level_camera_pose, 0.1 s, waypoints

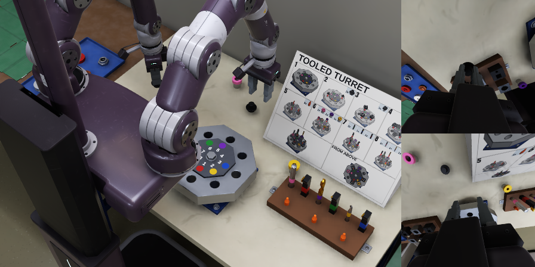R 128 1171 1107, 0 100 -2, 77 -1 -64, 42. L -190 1225 1233, 1 100 -1, 15 -1 -99, 18. Base. Camera 1362, -3 77 63, 100 4 0
R532793527500600498577499436042 L453806558501600499515499401018 B500500500

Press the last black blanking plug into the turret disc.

R531798535500600500577500436042 L449807558500600500510500401009
